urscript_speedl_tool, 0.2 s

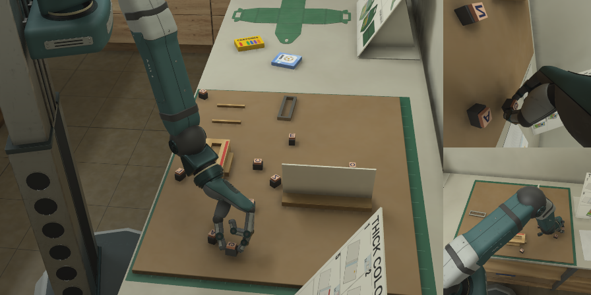R -30 915 896, -14 79 -60, 97 0 -23, 12, tips 15 26 124, 16 63 126, 6 44 72. Base. Camera 960, -4 59 80, 100 6 0

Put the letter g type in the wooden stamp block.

speedl(in_tool([-0.018, 0.001, -0.021, 0.00, 0.00, 0.00]), a=5)
rq_move(230)
set_thumb([0.000, 0.000, 0.000])
set_index([0.000, 0.000, 0.000])
set_middle([0.000, 0.000, 0.000])
set_base([0.000, 0.000, 0.00])
